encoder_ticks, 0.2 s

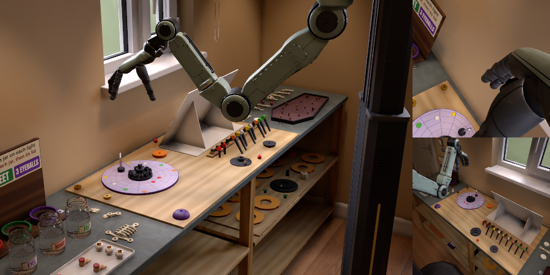R joints 7 37 105 4 -105 -5, 714 -45 356, 0 0 -100, 100 0 0, 115, tips 19 -13 148, 27 125 149, 5 126 150, -16 126 145. Torso joints 688. Base. Camera 281 1857 979, 9 -92 -37, -100 -10 1
2130,2467,3245,2099,851,1996,115,19,-13,148,27,125,149,5,126,150,-16,126,145,688,0,0,2048

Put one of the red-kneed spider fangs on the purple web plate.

2130,2467,3245,2099,851,1996,110,19,-13,148,24,125,149,5,98,146,-16,108,146,688,0,0,2048
